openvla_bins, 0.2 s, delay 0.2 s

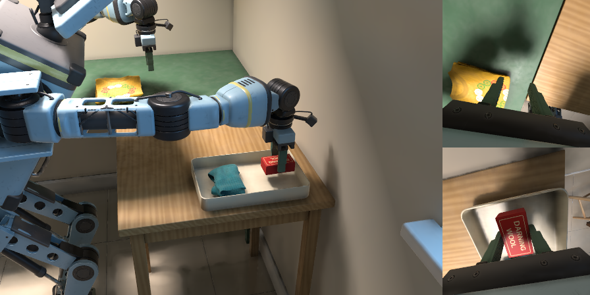R 160 42 1269, 2 86 51, 22 49 -84, 49. L -263 -305 1658, 1 84 54, 24 52 -82, 50. Base. Camera 756, 0 -85 -52

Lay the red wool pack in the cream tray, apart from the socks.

127 136 133 128 128 128 102 128 128 128 128 128 128 115 128 128 128
